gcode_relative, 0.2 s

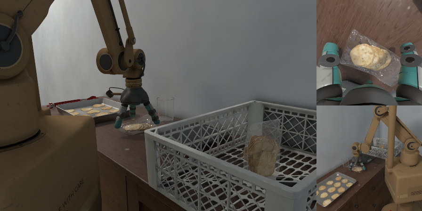R 213 451 44, 0 0 -100, 64 77 0, 133, tips 0 -81 120, 69 40 120, -69 40 120. Camera 407 -448 308, -12 97 -23, 99 11 -3

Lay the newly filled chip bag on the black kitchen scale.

G91 G1 X0.2 Y0.1 Z-15.2
